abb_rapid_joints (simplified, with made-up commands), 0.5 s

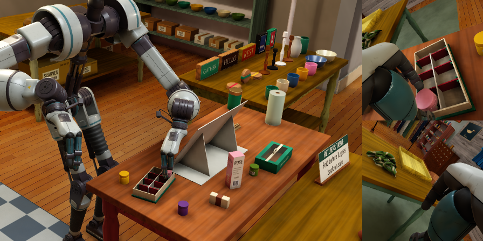R joints -12 77 32 121 34 -62 54, 614 -608 253, 27 -21 -94, 88 -35 33, 30, tips 21 23 153, 22 93 155, 8 54 93. L joints 63 11 -52 92 48 -71 -9, 680 -183 54, 1 -3 -100, -42 91 -3, 28, tips 21 -25 153, 22 -92 155, 9 -55 84. Torso joints 509. Base. Camera 1599 -1420 1039, -52 73 -44, 80 60 6
T_ROB_R: MoveAbsJ [-11.6,76.8,31.7,120.8,33.6,-62.2,54.1], v10, fine, tool0;
T_ROB_R: g_MoveTo 30.1;
T_ROB_R: Set_thumb [21.5,23.0,153.0];
T_ROB_R: Set_index [21.9,92.8,154.8];
T_ROB_R: Set_middle [8.4,54.2,93.2];
T_ROB_L: MoveAbsJ [62.7,11.3,-52.5,91.9,48.1,-71.2,-8.7], v10, fine, tool0;
T_ROB_L: g_MoveTo 27.8;
T_ROB_L: Set_thumb [21.3,-25.0,153.4];
T_ROB_L: Set_index [21.7,-91.6,154.9];
T_ROB_L: Set_middle [9.0,-54.9,83.6];
Set_torso [509.0];
Set_base [0.0,0.0,0.0];

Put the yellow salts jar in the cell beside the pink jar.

T_ROB_R: g_MoveTo 30.2;
T_ROB_R: Set_thumb [21.3,22.3,153.1];
T_ROB_R: Set_index [21.8,93.0,154.8];
T_ROB_R: Set_middle [8.8,54.3,93.2];
T_ROB_L: MoveAbsJ [63.2,11.2,-52.3,92.4,48.5,-72.0,-8.5], v20, fine, tool0;
T_ROB_L: Set_thumb [21.4,-24.1,153.4];
T_ROB_L: Set_index [21.9,-90.6,154.9];
T_ROB_L: Set_middle [8.0,-54.5,92.3];
Set_base [-0.2,0.2,0.0];
